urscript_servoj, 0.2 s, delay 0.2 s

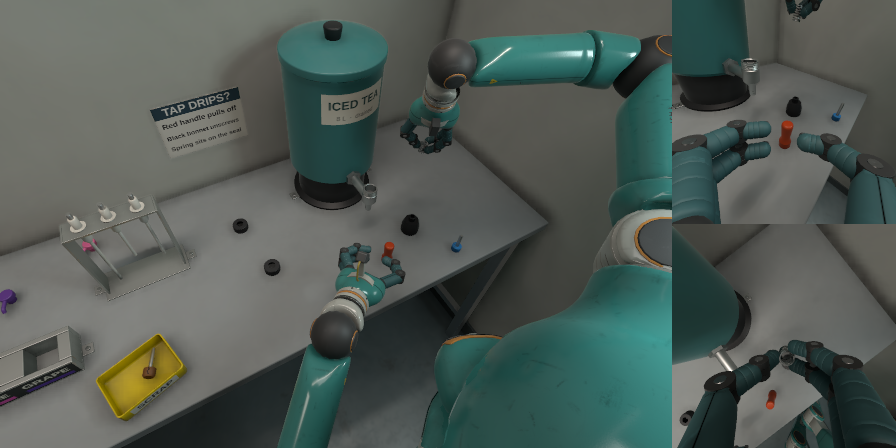R joints 97 94 -72 116 -95 91 9, 462 -397 233, 20 -28 -94, -81 -59 0, 7, tips 0 -12 145, 12 12 146, -12 12 146. L joints 41 15 -44 113 -143 46 -95, 398 -180 111, 30 -89 -34, -94 -34 4, 24, tips 0 21 129, 12 -20 130, -12 -20 130. Torso joints 450. Base. Camera 174 204 756, 41 -47 -78, -74 -67 1
servoj([1.6878, 1.6323, -1.2513, 2.0261, -1.6664, 1.5937, 0.1606]) # right
rq_move(241) # right
set_thumb([0.000, -0.012, 0.145]) # right
set_index([0.012, 0.012, 0.146]) # right
set_middle([-0.012, 0.012, 0.146]) # right
servoj([0.7117, 0.2559, -0.7661, 1.9662, -2.4884, 0.8079, -1.6513]) # left
rq_move(205) # left
set_thumb([0.000, 0.021, 0.129]) # left
set_index([0.012, -0.020, 0.130]) # left
set_middle([-0.012, -0.020, 0.130]) # left
set_torso([0.450])
set_base([0.000, 0.000, 0.0000])

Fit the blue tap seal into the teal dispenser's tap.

rq_move(255) # right
set_thumb([0.000, -0.007, 0.143]) # right
set_index([0.012, 0.008, 0.144]) # right
set_middle([-0.012, 0.007, 0.145]) # right
servoj([0.7763, 0.0344, -0.9081, 1.7320, -2.5029, 0.6398, -1.7621]) # left
set_thumb([0.000, 0.022, 0.129]) # left
set_index([0.012, -0.020, 0.131]) # left
set_middle([-0.012, -0.021, 0.131]) # left
